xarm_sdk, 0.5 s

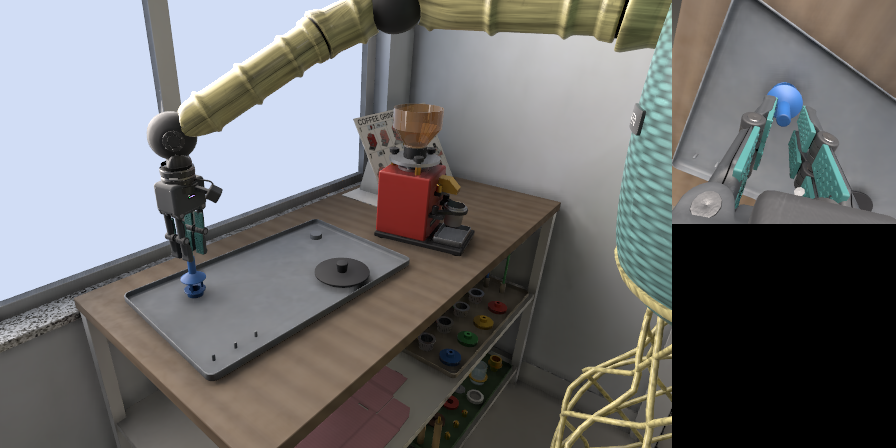R 910 14 898, 1 -1 -100, -7 -100 1, 25. Base. Camera 301 628 1327, 38 -83 -42, -91 -42 1
arm.set_servo_cartesian([910.3, 13.5, 898.1, 179.3, -0.4, -4.3])
arm.set_gripper_position(190)
base.move(0.0, 0.0, 0.0)

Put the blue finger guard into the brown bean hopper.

arm.set_servo_cartesian([909.3, 13.9, 887.0, 179.3, -0.4, -4.3])
